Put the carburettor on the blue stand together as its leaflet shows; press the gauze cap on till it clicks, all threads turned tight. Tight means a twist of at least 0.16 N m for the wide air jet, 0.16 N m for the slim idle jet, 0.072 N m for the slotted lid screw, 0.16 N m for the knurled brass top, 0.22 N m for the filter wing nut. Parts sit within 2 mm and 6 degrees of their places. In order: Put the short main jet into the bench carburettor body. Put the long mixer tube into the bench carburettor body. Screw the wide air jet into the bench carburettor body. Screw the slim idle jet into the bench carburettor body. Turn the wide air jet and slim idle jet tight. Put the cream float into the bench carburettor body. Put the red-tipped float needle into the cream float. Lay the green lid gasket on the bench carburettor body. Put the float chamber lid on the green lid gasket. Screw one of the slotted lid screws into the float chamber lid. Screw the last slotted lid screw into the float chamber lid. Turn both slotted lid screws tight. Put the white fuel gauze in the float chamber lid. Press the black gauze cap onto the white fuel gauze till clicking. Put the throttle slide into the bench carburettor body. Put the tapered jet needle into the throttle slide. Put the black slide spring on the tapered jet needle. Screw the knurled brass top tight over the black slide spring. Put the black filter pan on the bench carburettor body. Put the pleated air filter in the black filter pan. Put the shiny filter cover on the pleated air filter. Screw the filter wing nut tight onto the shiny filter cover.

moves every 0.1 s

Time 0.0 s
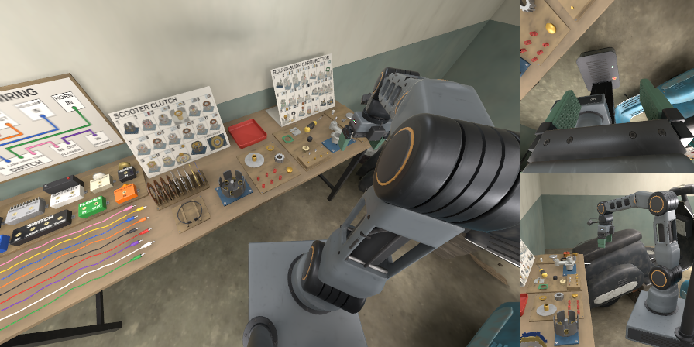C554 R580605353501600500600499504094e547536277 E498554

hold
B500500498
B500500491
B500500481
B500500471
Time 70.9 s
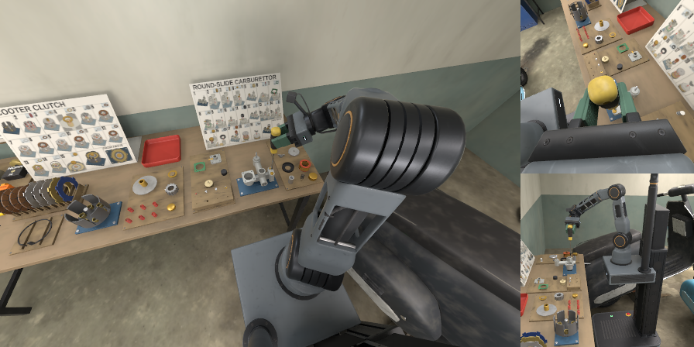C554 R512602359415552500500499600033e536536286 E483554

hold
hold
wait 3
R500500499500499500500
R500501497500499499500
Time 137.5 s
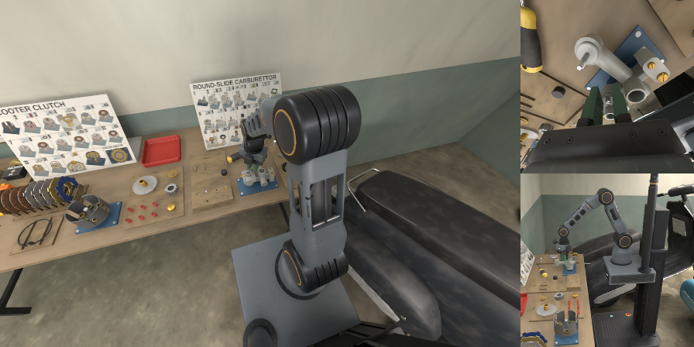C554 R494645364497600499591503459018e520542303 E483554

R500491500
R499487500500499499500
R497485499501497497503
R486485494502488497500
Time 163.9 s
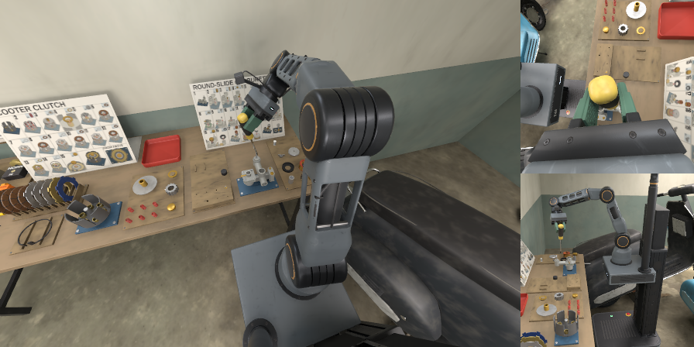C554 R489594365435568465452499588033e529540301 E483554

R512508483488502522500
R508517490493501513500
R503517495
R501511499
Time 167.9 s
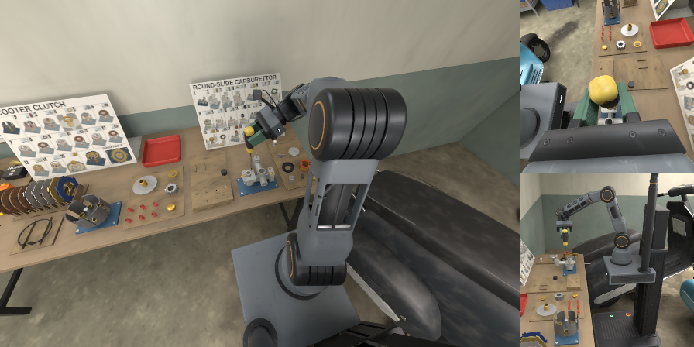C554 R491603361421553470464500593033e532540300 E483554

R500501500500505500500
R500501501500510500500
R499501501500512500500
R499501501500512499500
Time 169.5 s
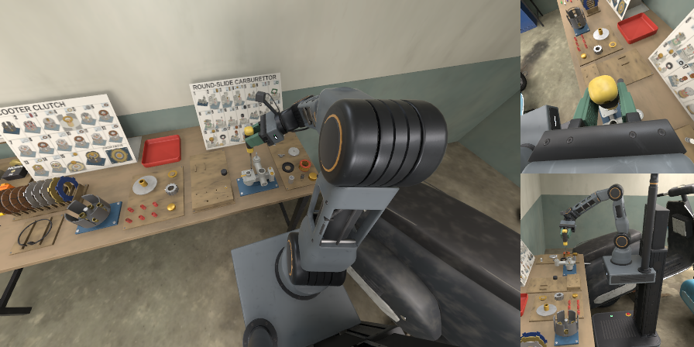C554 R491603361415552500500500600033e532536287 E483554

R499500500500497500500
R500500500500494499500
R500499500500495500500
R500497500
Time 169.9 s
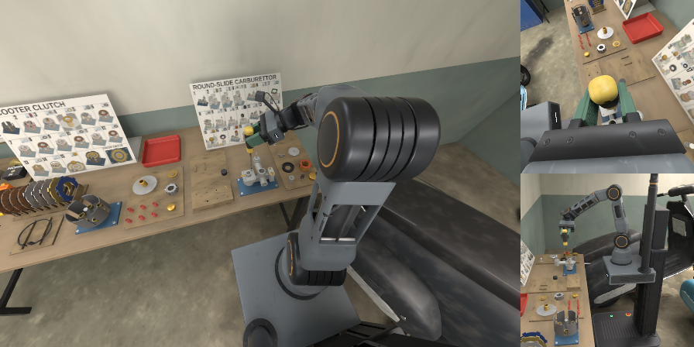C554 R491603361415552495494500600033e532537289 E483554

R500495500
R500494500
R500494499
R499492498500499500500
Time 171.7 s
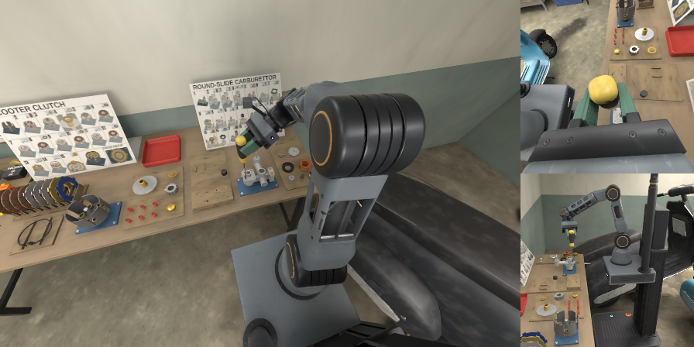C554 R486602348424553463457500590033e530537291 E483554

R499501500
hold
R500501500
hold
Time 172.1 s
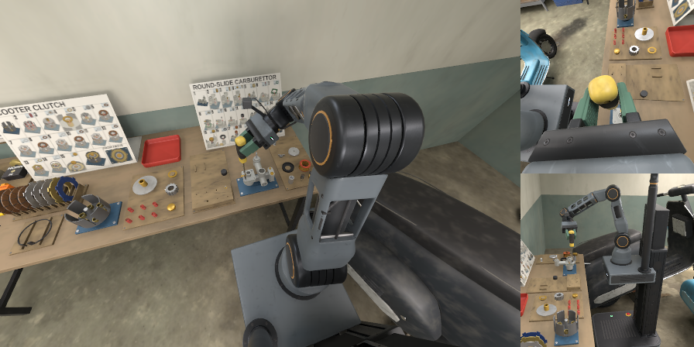C554 R485602348424553464457500590033e530537292 E483554

R499501500
hold
R499500499
R498500499
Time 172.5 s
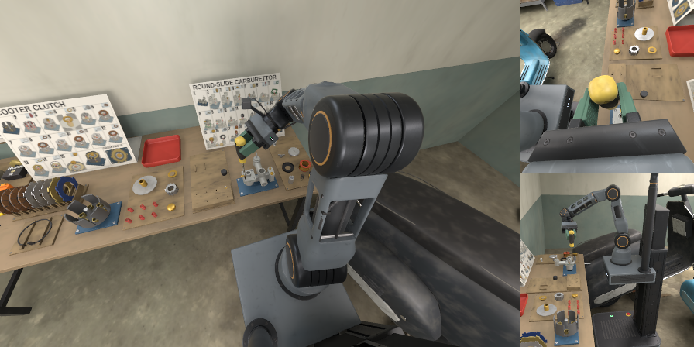C554 R485603348424553464457500590033e530537292 E483554

R498500499499500501500
R500500500
R501500500
R501500500
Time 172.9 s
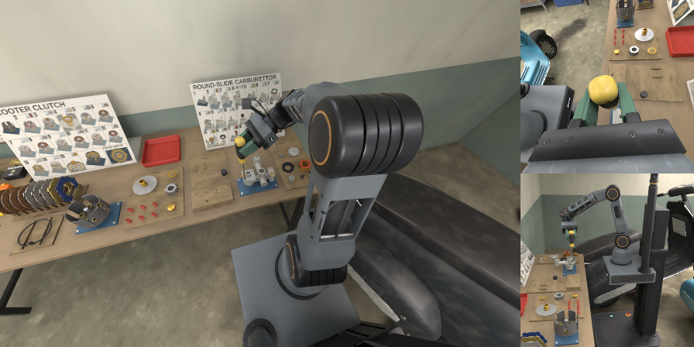C554 R485603348423553463457500590033e530537292 E483554

R502500501
R501501500
R499502500
hold
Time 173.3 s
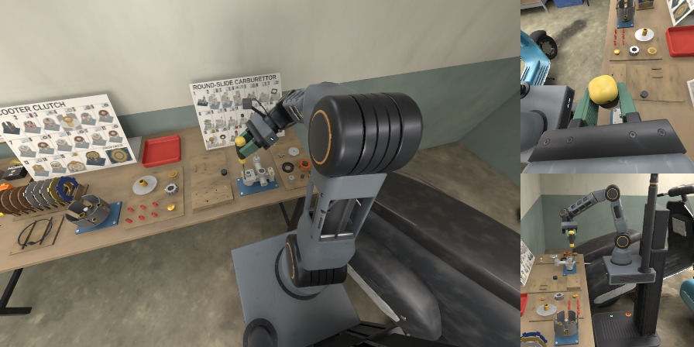C554 R485603348423552463457500590033e530537292 E483554

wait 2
R500499500
R501496500
R501495500
R501494500
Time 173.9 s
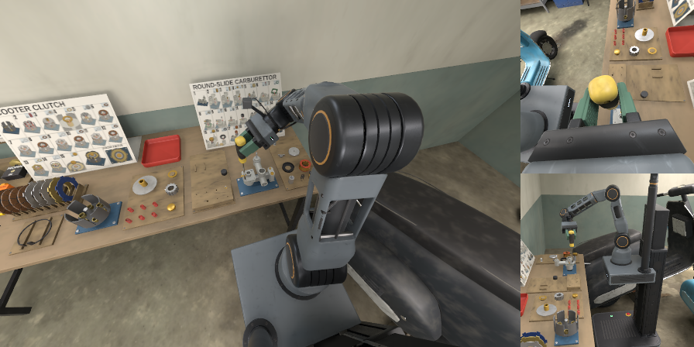C554 R485602348423552463457500590033e530537292 E483554

hold
hold
hold
R500500500500499500500
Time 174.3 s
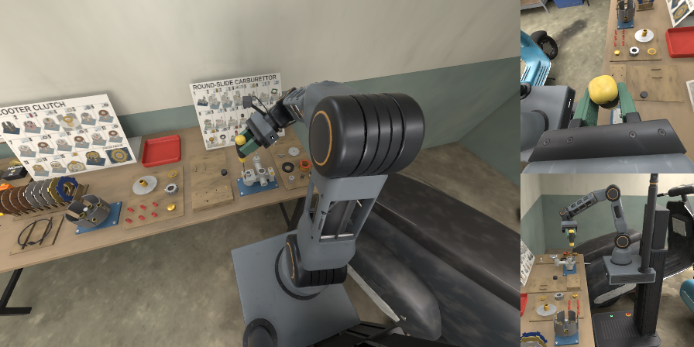C554 R485601348423552463457500590033e530537291 E483554

R501500500500497500500
R501501500500494500500
R501502500500493501500
R501503500500493501500
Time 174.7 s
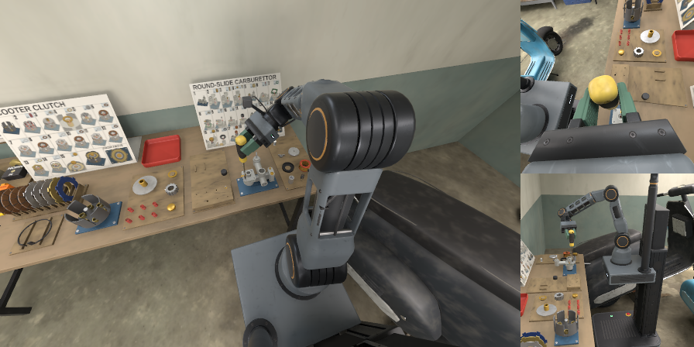C554 R486602348426552457449500586033e530538294 E483554

R501504500500495501500
R500504500
R500500500
hold
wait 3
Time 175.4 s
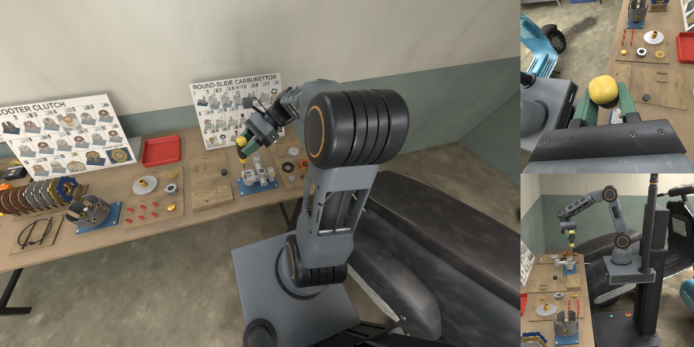C554 R486603348427551454447500585033e530539296 E483554

hold
R500500500500501500500
R500500501500507500500
R499500501500512500500
R499500500500509500500
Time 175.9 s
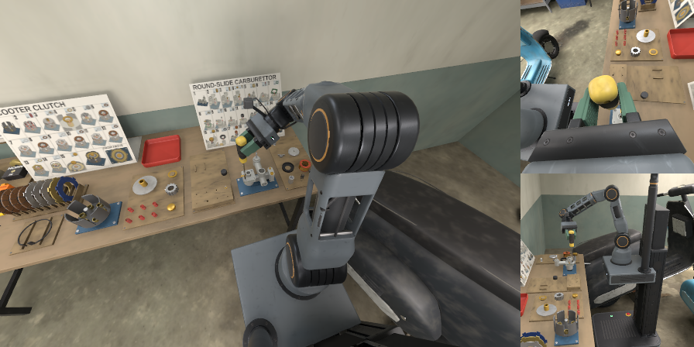C554 R486603349423551463456500590033e530538293 E483554

R499500500
R499500500
R499500499
R498500499
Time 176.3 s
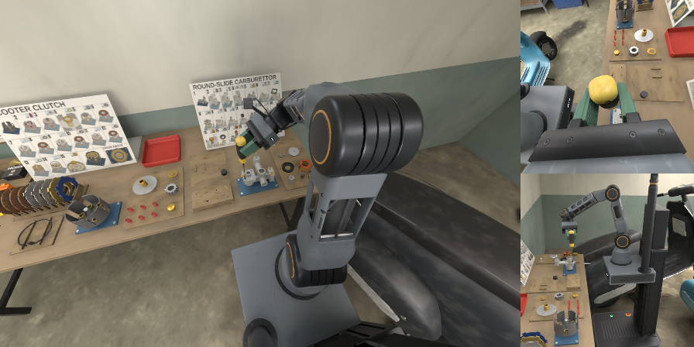C554 R485603348423552463457500590033e530537292 E483554

hold
R500500500
R501500500
R501500501
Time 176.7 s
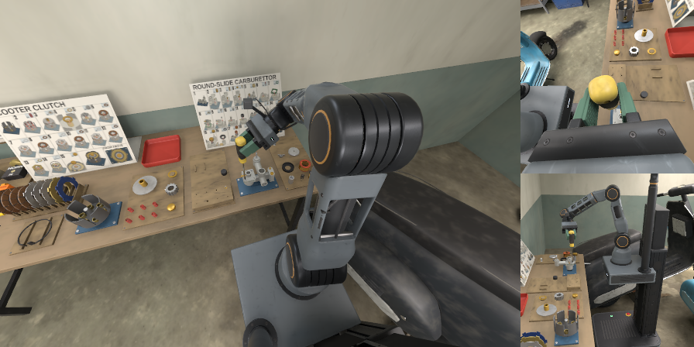C554 R486603348422552463457500590033e530537292 E483554

R501501501
hold
R500502500
hold
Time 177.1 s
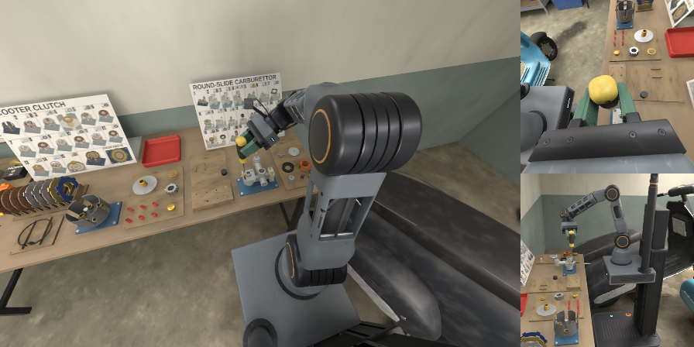C554 R486603349422551463457500590033e530538293 E483554

hold
hold
hold
R499501500500505500500
R499501500500510500500
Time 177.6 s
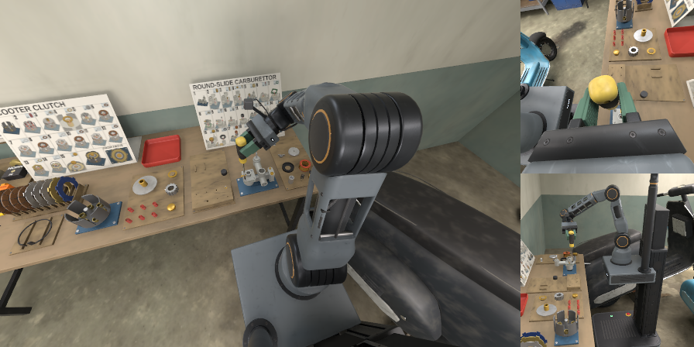C554 R486603349421551465460500591033e530537292 E483554

R500501500500512500500
R499501501500512500500
hold
R500501500500503500500
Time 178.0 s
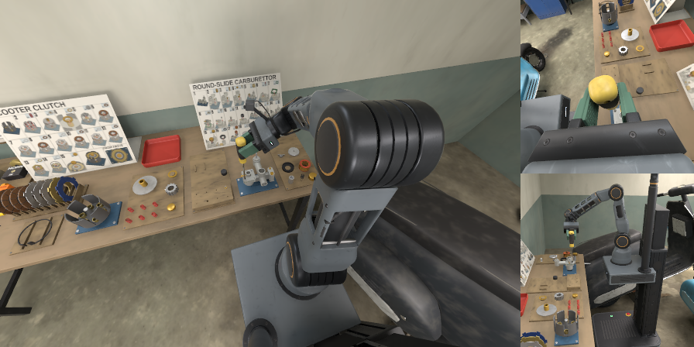C554 R485603349417551477473500596033e531536287 E483554

hold
R500501500
hold
hold
R500500500500496500500
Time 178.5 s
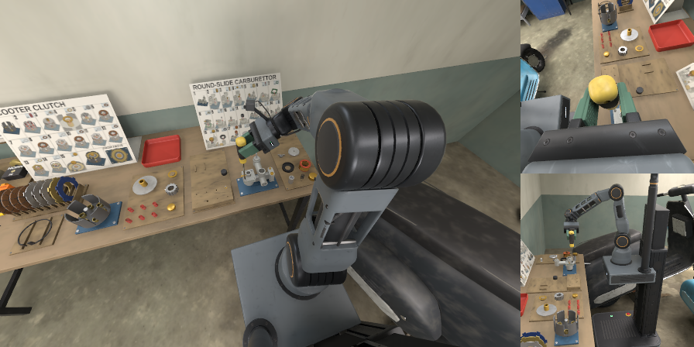C554 R486603349417551478474500597033e531536286 E483554

R500500500500493500500
R500499500
R500497500500498500500
R500495499
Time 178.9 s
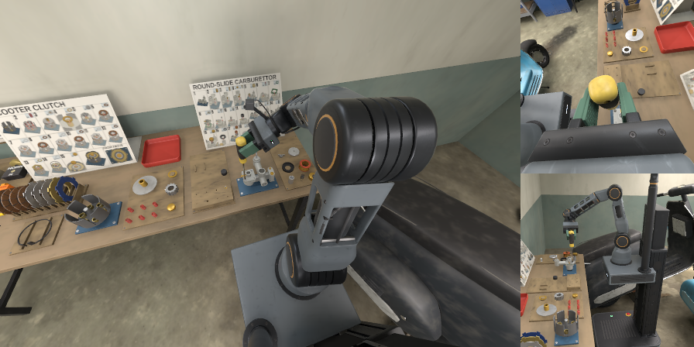C554 R486603349419551472468500595033e531537288 E483554

R500495500
R500493500
R499492502501500499500
R497490508503499493500
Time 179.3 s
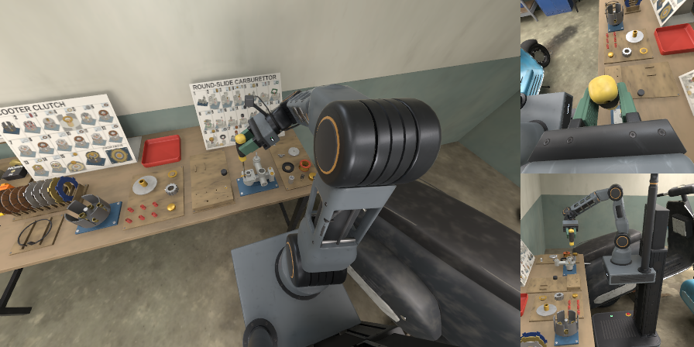C554 R485600349419552472467500595033e531536287 E483554

R494491515505498486500
R491499524509496477500
R489507531512494471500
R489512535514494468500
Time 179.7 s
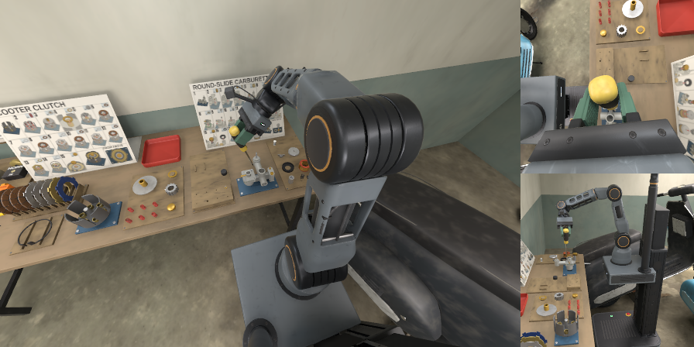C554 R482599359441577476461499592033e528537291 E483554

R489518536515494468500
R490533534514495470500
R490549532514495473500
R491557529514495476500
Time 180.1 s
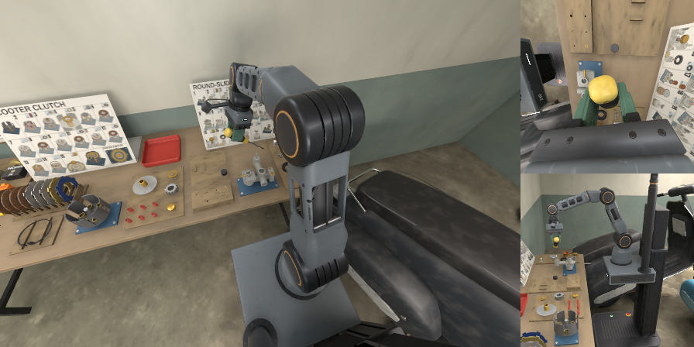C554 R478612373482598491453500588033e519542302 E483554

R491559528514496477500
R492560529514496477500
R492560529516495475500
R492557528516495475500
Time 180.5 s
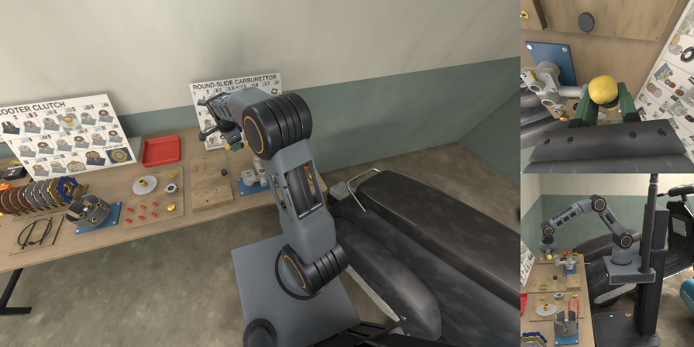C554 R474637386517598512447499585033e506553314 E483554

R492553525515495478500
R495547518510497485500
R497538509505498493500
R500524502
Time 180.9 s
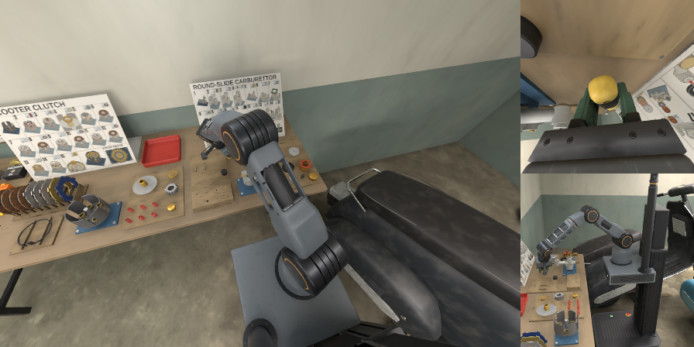C554 R471657394537589527442499582033e495567323 E483554

R501513500
R501506499
hold
hold
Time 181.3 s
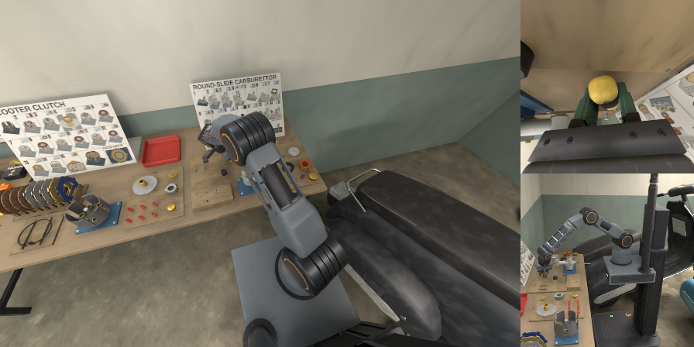C554 R471661394537589528442499581033e494568324 E483554

hold
hold
R500500500501500499500
R501502500
R501503500
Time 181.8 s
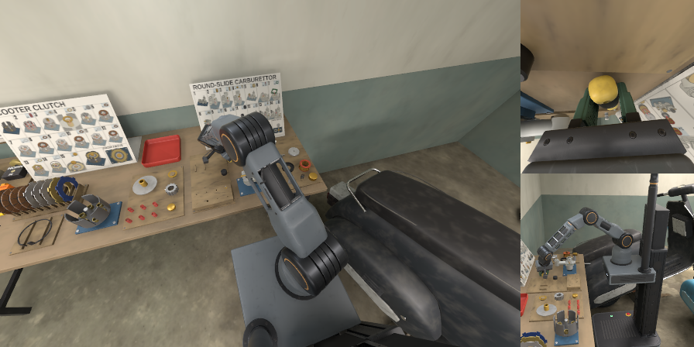C554 R471661394538588528442499581033e494568324 E483554

R501504500500501500500
R500504500
R500503500500500499500
R500500500500500500500
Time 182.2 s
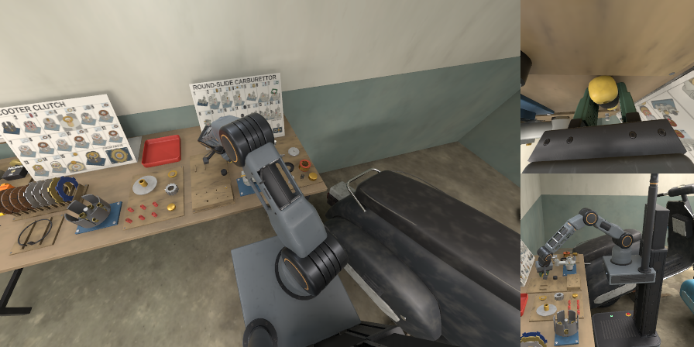C554 R471662394538588528442499582033e493569324 E483554

hold
R500500500500500500500
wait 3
R500500500500500500514
hold
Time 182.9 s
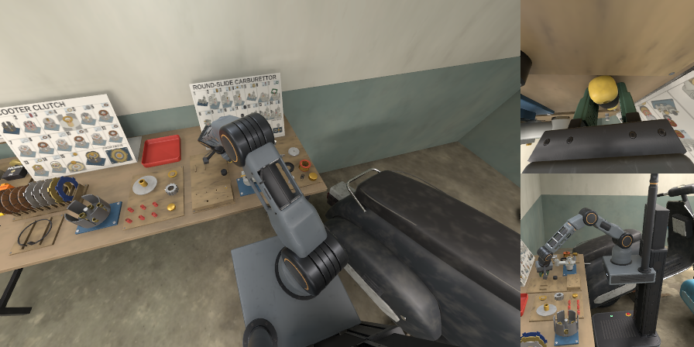C554 R471662394538588528443499582033e493569324 E483554

hold
hold
hold
hold
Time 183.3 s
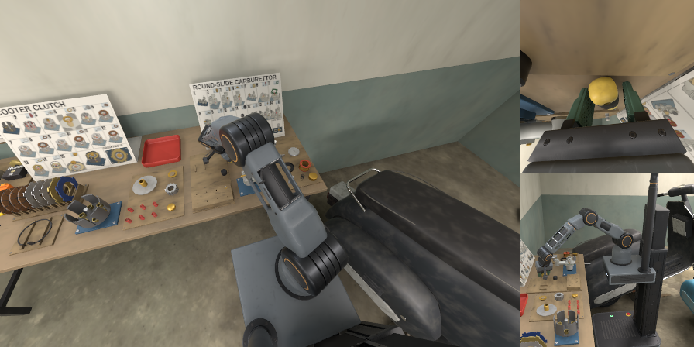C554 R471662394538588528443499582047e493569324 E483554

R500499500
R500496500
R500490500
R501477501
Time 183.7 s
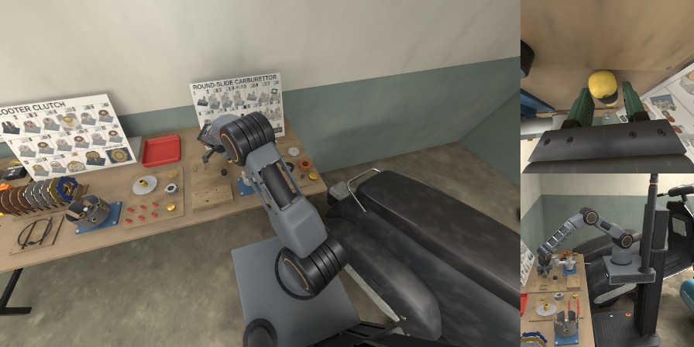C554 R471659394538588528443499582047e494568324 E483554

R506468503499503501478
R522474510497514506500
R539487518495524511500
R549494524495531514500
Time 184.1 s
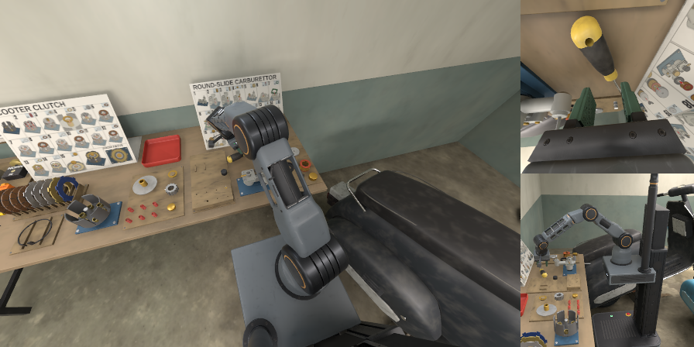C554 R483650399533593515464498593037e501564325 E483554

R552495525496533515500
R552496526498533516500
R551496526499533516500
R550496526501533515500
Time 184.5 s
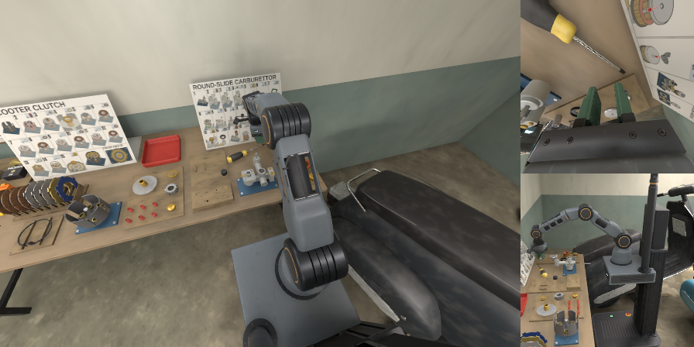C554 R505648410514599500515498599025e515567333 E483554

R546497525503530514500
R533505518503521510500
R519512511502512506500
R507513504501505502500
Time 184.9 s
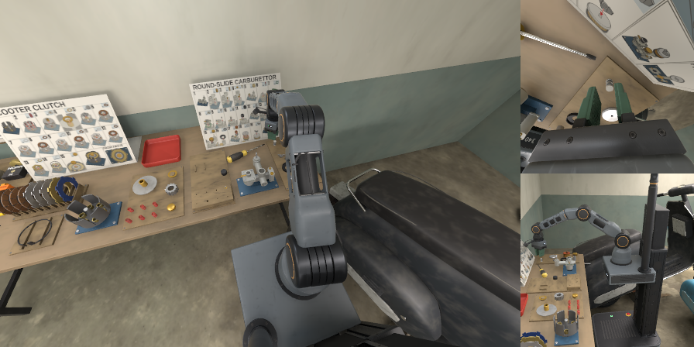C554 R517651417500600501541499591025e525570338 E483554

R502508501
R499504500
hold
R500500500
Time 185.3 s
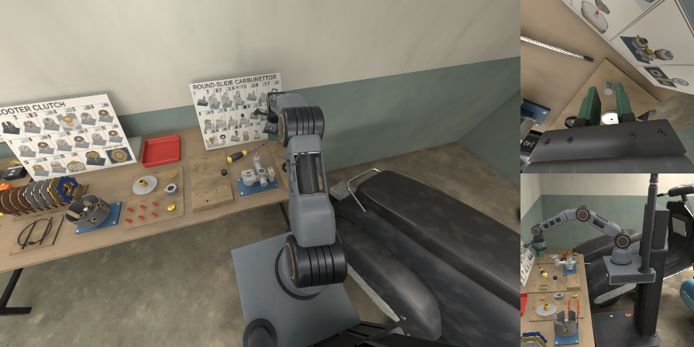C554 R517653417501600501542499591025e525571338 E483554

hold
hold
hold
R500503500499500500500
R500506500
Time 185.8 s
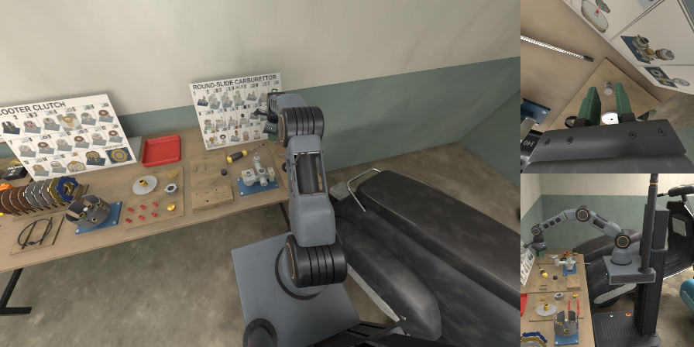C554 R517653417501600500541499591025e525572338 E483554

R500511500
R500513500500499501500
R500511500
R500507500
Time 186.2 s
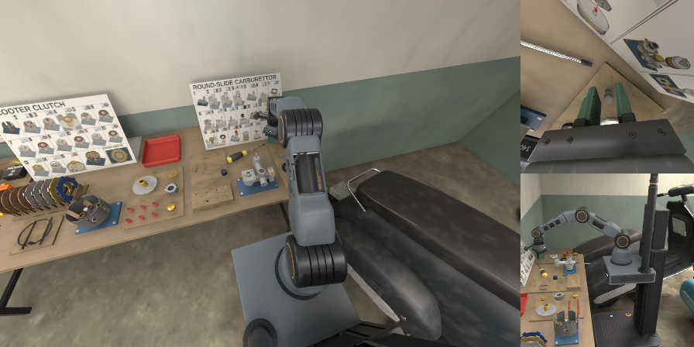C554 R517658417500600500541500591025e525574340 E483554

R500504500
hold
R500500500
R500499500500500500475
hold
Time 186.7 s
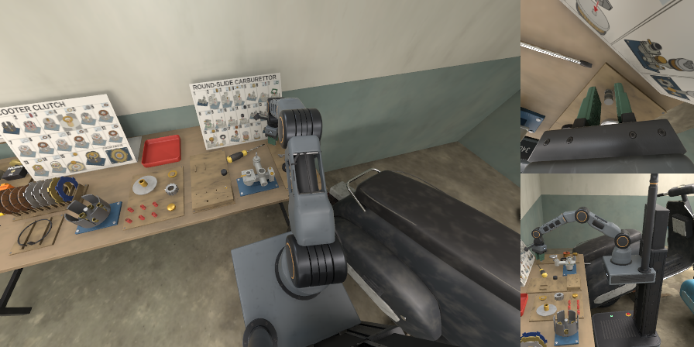C554 R517658417500600500541500591025e525574340 E483554

R500500500
hold
hold
hold
